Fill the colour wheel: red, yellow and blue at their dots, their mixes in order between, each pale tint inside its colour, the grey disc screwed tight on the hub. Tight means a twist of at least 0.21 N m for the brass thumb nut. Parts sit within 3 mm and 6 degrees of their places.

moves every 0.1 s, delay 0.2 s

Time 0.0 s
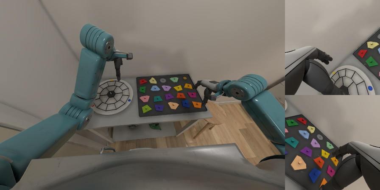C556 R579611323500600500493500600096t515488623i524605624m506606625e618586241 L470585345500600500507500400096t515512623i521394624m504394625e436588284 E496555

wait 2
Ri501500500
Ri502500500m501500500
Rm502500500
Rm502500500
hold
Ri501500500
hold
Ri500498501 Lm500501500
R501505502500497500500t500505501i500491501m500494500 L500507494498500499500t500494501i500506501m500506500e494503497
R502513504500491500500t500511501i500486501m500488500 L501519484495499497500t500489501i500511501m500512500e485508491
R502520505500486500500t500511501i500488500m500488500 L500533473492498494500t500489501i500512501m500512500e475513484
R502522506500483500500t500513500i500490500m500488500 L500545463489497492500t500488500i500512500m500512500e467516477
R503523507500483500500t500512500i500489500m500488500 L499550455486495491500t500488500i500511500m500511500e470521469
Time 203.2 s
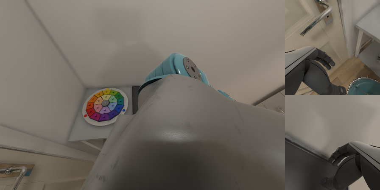C552 R573647394500600500519500598042t515518624i524575625m507575625e577582300 L425627224544588518590456495060t515491624i521416625m504416625e457610159 E427552

R523520506
R510515502
R503506501500500499500
hold
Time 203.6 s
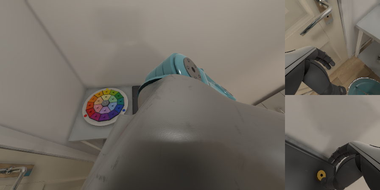C552 R590653399499600500520500598042t515518624i524575625m507575625e576582307 L425627224544588518590456495060t515491624i521416625m504416625e457610159 E427552

hold
R499512500
R499523500t500503500i500498500m500498500
R499526500i500499500m500499500
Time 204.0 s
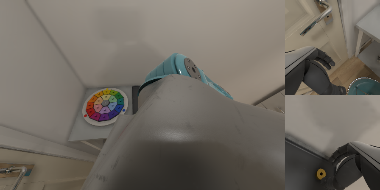C552 R591654399500600500520500598042t515518624i524575625m507575625e575582308 L425627224544588518590456495060t515491624i521416625m504416625e457610159 E427552

R500521500t500507499i500497500m500497500
R500512500t500504500i500496500m500496500
R500504500t499504500i500491500m500491500
Rt499502500i500496500m500495500
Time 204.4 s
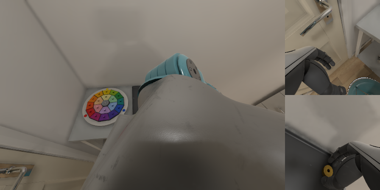C552 R591663399500600500520500598037t516522624i524574625m507574625e571586312 L425627224544588518590456495060t515491624i521416625m504416625e457610159 E427552

Rt500503500i500495500m500495500
Rt500503500i500497500m500497500
Rt500503500m500497500
Rt500501500i500499500m500499500
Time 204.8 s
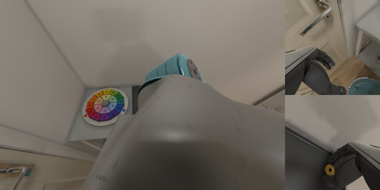C552 R591664399500600500520500598027t515526624i524567625m507567625e570586312 L425627224544588518590456495060t515491624i521416625m504416625e457610159 E427552

Rt501507498i500497499m500497498
Rt501513496i499495498m499494497
R500499500t501514496i499494498m499493497
R500490500t501514496i499493498m500492497
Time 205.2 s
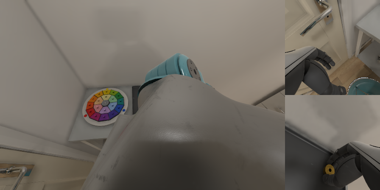C552 R591664399500600500520500598023t515527624i524565625m507566625e570586312 L425627224544588518590456495060t515491624i521416625m504416625e457610159 E427552

R499479500m500492498
R492467498500498500500
R482461495500494500500
R464468490500486500500e512492478
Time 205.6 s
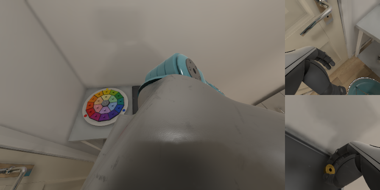C552 R590659399500600500520500598021t516528624i524564625m506565625e572584310 L425627224544588517590456495060t515491624i521416625m504416625e457610159 E427552

R447479485499478500500e505501479
R438490483499471501500e500506483
R436497483500466501500e497508490
R435500483500464501500e498504497
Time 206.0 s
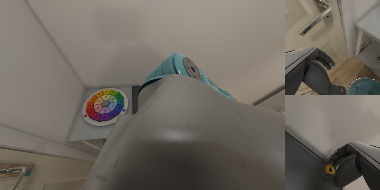C552 R574647395501600500497500600021t516528624i524564625m506565625e577582301 L425627224544588517590456495060t515491624i521416625m504416625e457610159 E427552

R435501482499464501500e500499504
R435500482499464501500
R435500483500464501500
R435501483500464501500
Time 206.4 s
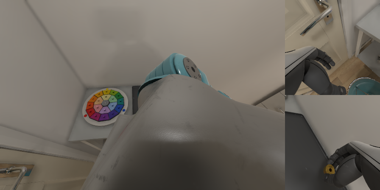C552 R547647387501600500448500586021t516528624i524564625m506565625e577583299 L425627224544588517590456495060t515491624i521416625m504416625e457610159 E427552

R434501482499464501500
R434500482499463500500t500513497i499494499m500492497
R436500483500464500500
R436500483500464501500
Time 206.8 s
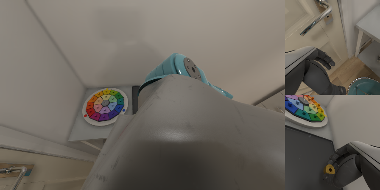C552 R519647380501600500413501549021t516528624i524564625m506565625e575583308 L425627224544588518590456495060t515491624i521416625m504416625e457610159 E427552

R436500482499464501500
R435500482499465501500
R435500483500465500500t500512497i499495498m500493497
R436499483500465500500t500511497
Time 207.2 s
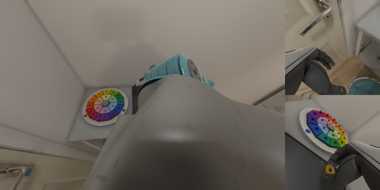C552 R492647372501600500400501498021t515528624i524564625m506565625e566584324 L425627224544588517590456495060t515491624i521416625m504416625e457610159 E427552

R437499483499465501500i499496498
R440499483499466501500t500512497i499496499
R442499484500468500500t500514496i499495499
R441499484500470500500
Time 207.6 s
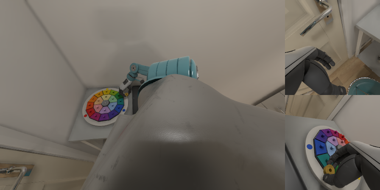C552 R465647365500600500414500449021t515528624i524563625m507565625e545584341 L425627224544588517590456495060t515491624i521416625m504416625e457610159 E427552

R439499484500470501500
R441500484500476501500m499492497
R446501486500485501500
R460506489501492501500
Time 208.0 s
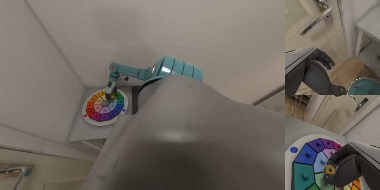C552 R441648358501600500445500417021t515528624i524564625m507565625e515587346 L425627224544588517590456495060t515491624i521416625m504416625e457610159 E427552

R475511493
R488510497
R495504499500501500500
hold
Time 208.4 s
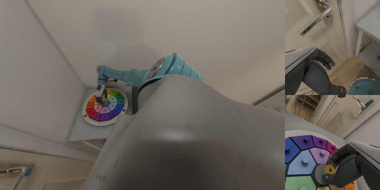C552 R426651354500600500454500411021t515528624i524564625m506565625e493586342 L425627224544588517590456495060t515491624i521416625m504416625e457610159 E427552

hold
R500502499
R500503499
R500503499
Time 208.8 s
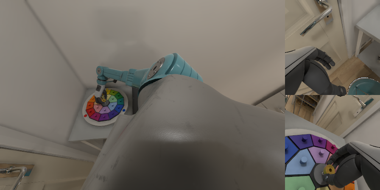C552 R426652354500600500453500412021t515528624i524564625m506565625e491586341 L425627224544588518590456495060t515491624i521416625m504416625e457610159 E427552

R500502500
hold
hold
R500500500
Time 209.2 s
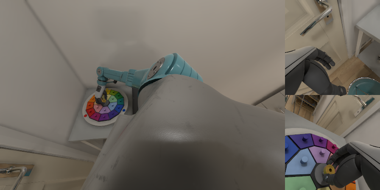C552 R426653354500600500453500411021t515528624i524564625m506565625e491587341 L425627224544588518590456495060t515491624i521416625m504416625e457610159 E427552

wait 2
R500501500
R500503501
R500504501
R500504500
R500504500
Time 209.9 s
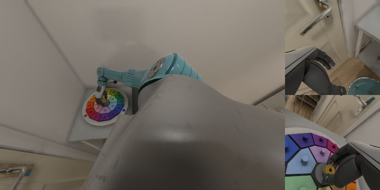C552 R426654354500600500453500412021t515528624i524564625m506565625e490587341 L425627224544588518590456495060t515491624i521416625m504416625e457610159 E427552

R500503500
hold
hold
R499502500500522500500t501512497i499495499m500493498
R500502500500545500500t500510498i499496499m500494498
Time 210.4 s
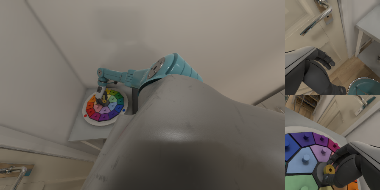C552 R426655354500600500453500412021t515528624i524564625m506565625e489587341 L425627224544588518590456495060t515491624i521416625m504416625e457610160 E427552

R501501500501556500500i499497499
R500501499500557500500t500509498m500495498e549524483
R500501500500557501500t500508498e537527472
R500501500500557501500i500498499
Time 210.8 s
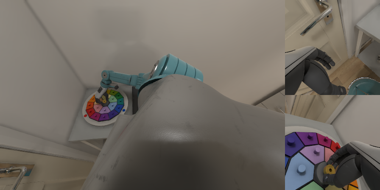C552 R425655354501600501416501446022t515528624i523564625m506565625e506593340 L425627224544588518590456495060t515491624i521416625m504416625e457610160 E427552

R499501500500557501500t501508498e509530455
R499501500501560501500t501509498
R500501501501562500500t502510497
R500501501501561500500e469516452
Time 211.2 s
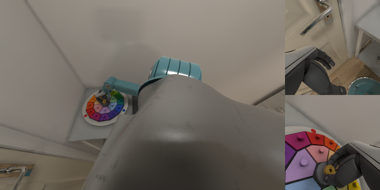C552 R425655354501600499403501524022t514527624i524563625m506565625e516605326 L425627224544588517590456495060t515491624i521416625m504416625e457610159 E427552

R500501500500561499500i499497499m500494498e467503479
R500501500501561499500e463494499
R500501500501562499500e456488507
R500501501501563500500e447483502
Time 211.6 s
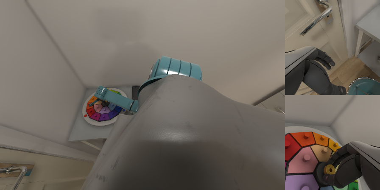C552 R425655354500600499456501590022t514528624i524564625m507566625e505612309 L425627224544588517590456495060t515491624i521416625m504416625e457610160 E427552

R501501502501563500500
R501500501501563499500
R500500500500544499500t501507499i500499500m500497499
R500501499500498499500t500502500i500501500m500499500
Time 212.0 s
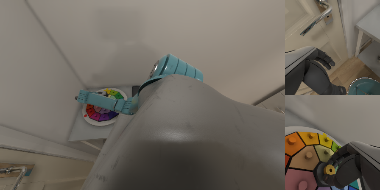C552 R425655355499600500543501590022t514527624i523563624m507565625e484605309 L425627224544588518590456495060t515491624i521416625m504416625e457610160 E427552

R500501500500458500500t500499500i500501500m500501500e543524504
R501501499501441500500t500498500i500502500m500501500
R501501499501437500500t499498500i500502500m500502500
R501501499500437500500t499498500i500503500m500503500e563508529
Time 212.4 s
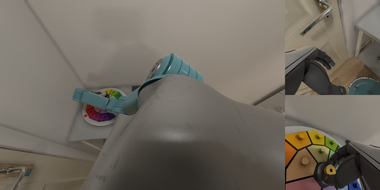C552 R425655355500600500551501586024t515527624i523564624m507566625e482604308 L425627224544588518590456495060t515491624i521416625m504416625e457610159 E427552

R501500499500437500500m500503500
R502500499500437500500i500502500
R501500499499438500500
R501500499499441500500t501499500i500502500m500501500e528465553
